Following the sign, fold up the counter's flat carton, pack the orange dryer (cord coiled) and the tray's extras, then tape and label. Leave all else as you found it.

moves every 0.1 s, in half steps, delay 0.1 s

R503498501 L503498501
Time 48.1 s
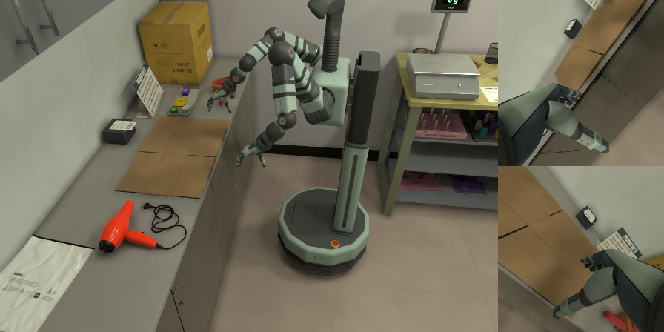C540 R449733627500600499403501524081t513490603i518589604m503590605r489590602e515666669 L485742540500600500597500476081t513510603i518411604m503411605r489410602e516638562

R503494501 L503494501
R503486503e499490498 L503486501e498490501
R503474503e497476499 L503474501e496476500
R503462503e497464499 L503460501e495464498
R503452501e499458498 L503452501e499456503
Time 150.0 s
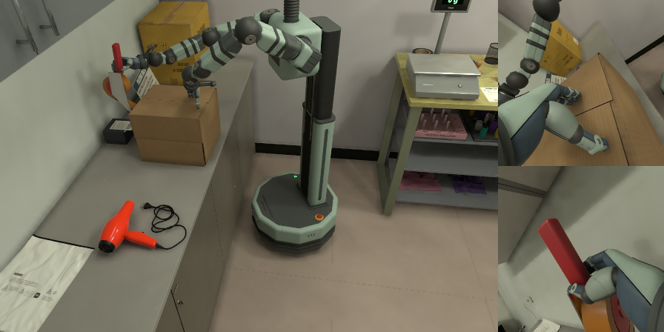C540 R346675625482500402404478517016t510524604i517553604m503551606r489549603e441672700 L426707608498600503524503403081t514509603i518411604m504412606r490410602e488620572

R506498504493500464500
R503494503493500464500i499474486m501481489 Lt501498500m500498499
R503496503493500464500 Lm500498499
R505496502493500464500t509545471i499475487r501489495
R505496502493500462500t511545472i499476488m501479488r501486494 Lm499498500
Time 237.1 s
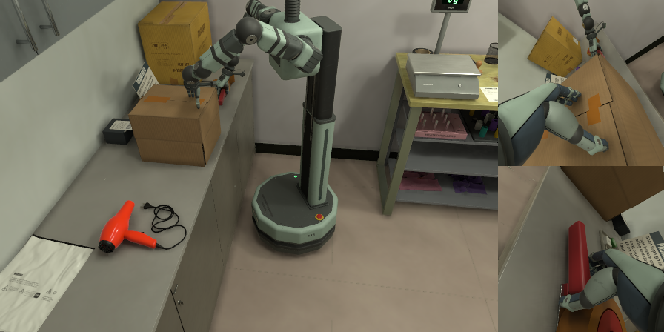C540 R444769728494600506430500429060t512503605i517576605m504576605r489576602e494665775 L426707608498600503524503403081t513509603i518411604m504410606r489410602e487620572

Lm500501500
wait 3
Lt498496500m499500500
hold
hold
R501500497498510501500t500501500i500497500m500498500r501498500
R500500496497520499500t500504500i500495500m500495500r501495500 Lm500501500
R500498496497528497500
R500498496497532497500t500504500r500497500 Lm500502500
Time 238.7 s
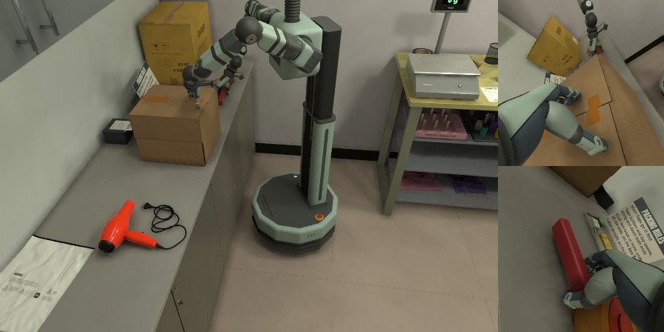C540 R444768727499600502407499464048t513509604i517569605m504570605r490571602e493666774 L426707608498600502524502403081t513509602i518411604m503410605r489410602e487620572

R500498496497524497500
Lm500503501
R501500497500504500500
hold
hold
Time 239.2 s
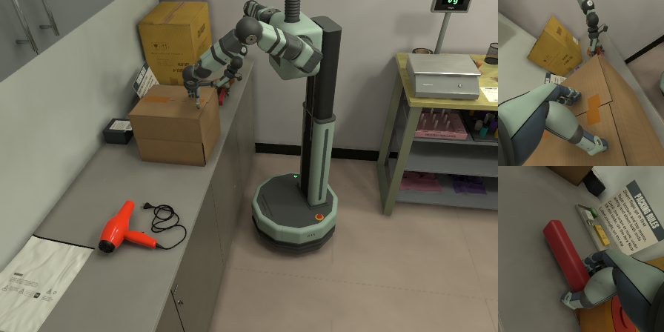C540 R444768726500600500403500477050t512508605i517570605m504571605r490571602e491666774 L426707608498600502524503403081t513509602i518411604m503410605r489410602e487620572

hold
Ri500499500
Rt500504500i500496500m500496500r500496500
Rt500505500i500495500m500495500r500495500
Rt500505500i500495500r500495500
Rt500504500i500495500m500495500r500495500 Lm500504501
Rt500504500i500495500m500495500r500495500
Rt500504500i500496500m500495500r500495500
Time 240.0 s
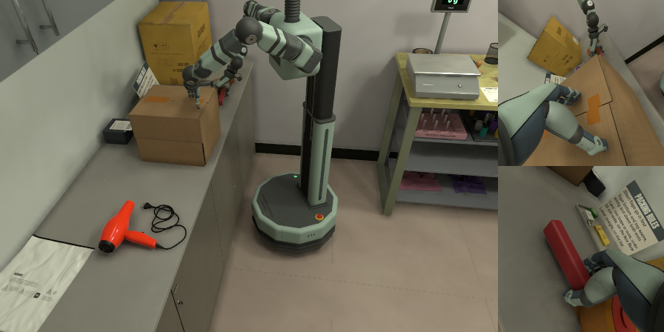C540 R444768726500600500403500477038t513513605i517563605m504564605r490565602e491666774 L426707608498600503524503403081t513509602i518411604m503410605r489410602e487620572

Rt500504500i500496500m500495500r500495500
Rt500504500i500496500m500495500r500495500
Rt500505500i500496500m500495500r500495500
Rt500505500i500496500m500495500r500495500
Rt500505500i500496500m500495500r500495500
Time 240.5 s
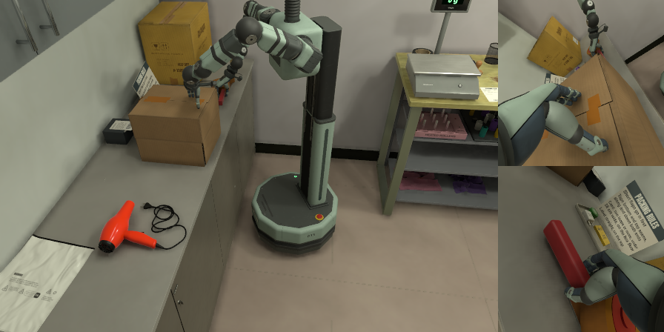C540 R444768726500600500403500477025t513519605i517557605m504557605r490557602e491666774 L426707608498600503524503403081t513509602i518411604m503410605r489410602e487620572

Rt500500499i500496500m500495500r500495500
R499498498t500499500i500501500m500495500r500495500
Rm500495500r500495500 Lm499504501
Rm500495500r500495500
Rt500504500i500499500m499500500r500497500
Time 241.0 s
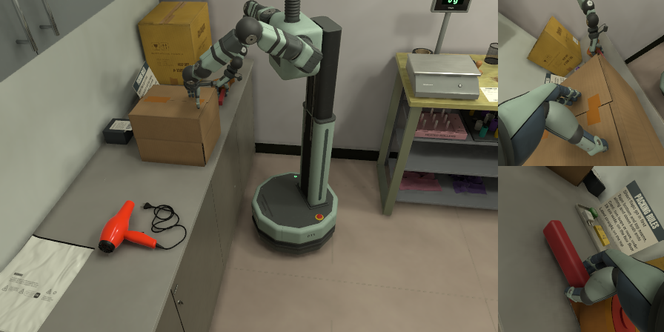C540 R444768726500600500403500477022t513518605i517556605m504550606r490550602e491666774 L426707608498600503524503403081t513509602i518411604m503410605r489410602e487620572

Rt502525492i500487496m500495497 Lm500505501
Rt504540481i500478491m500490494
Rt506543475i499475488m501486492
Rt505543474i498473487m501485492
Rt505544470i497471485m501484491
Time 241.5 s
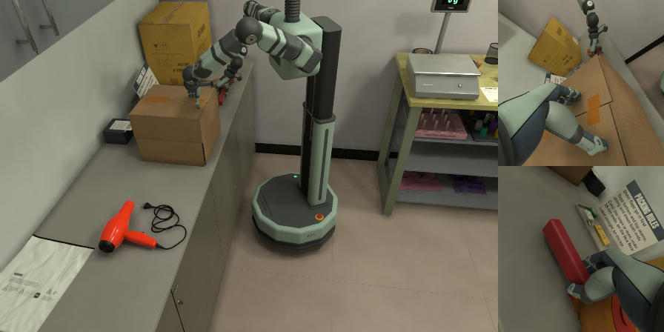C540 R444768726500600500403500477016t515524604i520554605m503550605r490548602e491666774 L426707608498600503524503403081t513509602i518411604m503410605r489410602e487620572

hold
Rt504544471
hold
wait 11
Rt501543471i498472486m496482490 Lm500505501
hold
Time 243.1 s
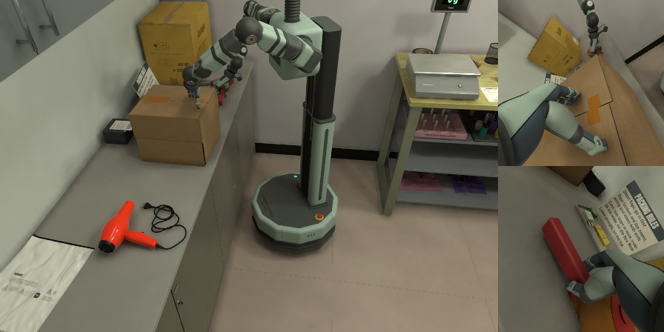C540 R444768726500600500403500477015t517524604i518554605m508551605r490548602e491666774 L426707608498600503524503403081t513509602i518411604m503410605r489410602e487620572

hold
R501482497492502506500
R500466494483502511500r501492497
R501450491477502516500
R499440487471502519500
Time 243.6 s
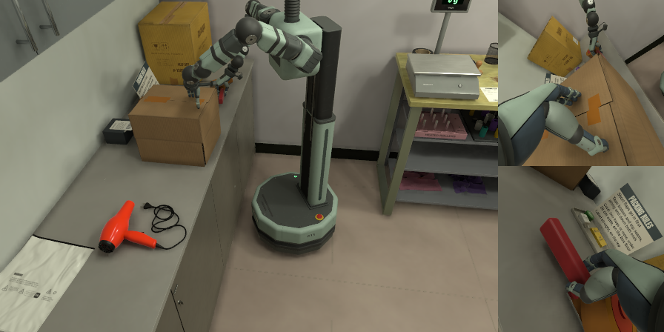C540 R444765726497600494402495479015t515525604i519554605m507551605r490548603e495666775 L426707608498600503524503403081t513510602i518411604m504410605r489410602e487620572

R500434485468504522500t502543472m497481489r500494497
R501436482468504522500
R505440481468504522500
R507442482468504522500
R509444485468506522500e523498499
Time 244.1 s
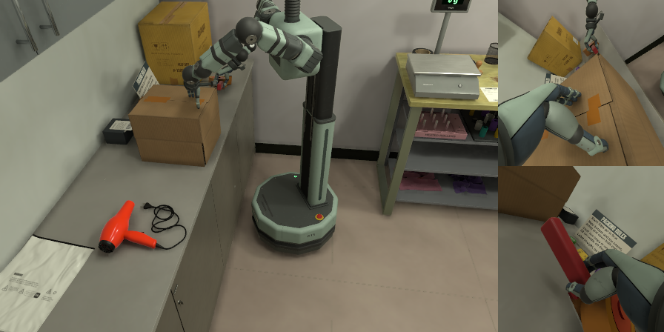C540 R444750721479592468405473486015t514525604i519554605m505551605r489548602e509663778 L426707608498600503524503403081t513510602i518411604m503410605r489410602e487620572

R512448488468504522500e522498500
R516452496468504522500
R519456503468504522500 Lm500505502
R521460515468504522500
R523462525468504522500
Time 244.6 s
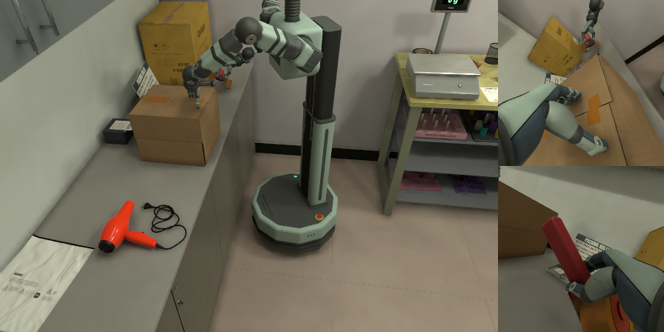C540 R446736719461574445411454500015t514525604i519554605m505551605r489548602e517663778 L426707608498600503524503403081t513510602i518411604m503410605r489410602e487620572

R525468535468506522500
R530470540468506522500 Lm500505501
R532476545468504522500
R534480549468504522500r502493497
R532484551468504522500 Lm500504500
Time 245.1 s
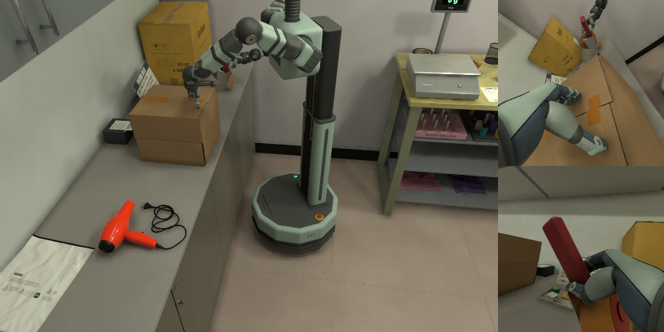C540 R453727728447546429422440520015t515525604i518554605m505551605r489547602e529669776 L426707608498600503524504403081t513509602i518411604m503411606r489410602e487620571

R534488551468504522500
R534494551470504521500
R534496549470504521500t502543472r501492496e546572455
R524490537473500518500e526560463
R511478521479496511500e511532480
